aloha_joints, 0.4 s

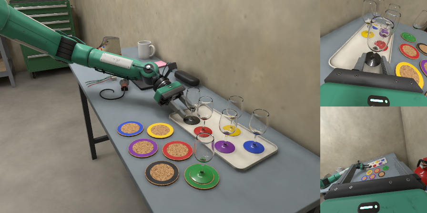R joints 31 14 -17 132 -121 65 7, 517 -15 391, 46 89 -7, 86 -46 -23, 110. L joints -12 55 9 84 -74 30 -58, 580 608 33, 86 -24 -44, -27 -96 0, 44. Torso joints 678. Camera 866 -92 468, -43 76 -48, 87 49 -1
[-0.212, 0.958, 0.152, 1.472, -1.287, 0.522, -1.007, 0.40, 0.534, 0.245, -0.303, 2.299, -2.105, 1.142, 0.114, 1.00, 0.678]

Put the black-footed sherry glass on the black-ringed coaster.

[-0.121, 0.960, 0.072, 1.436, -1.316, 0.513, -0.977, 0.40, 0.533, 0.245, -0.303, 2.300, -2.104, 1.142, 0.114, 1.00, 0.678]
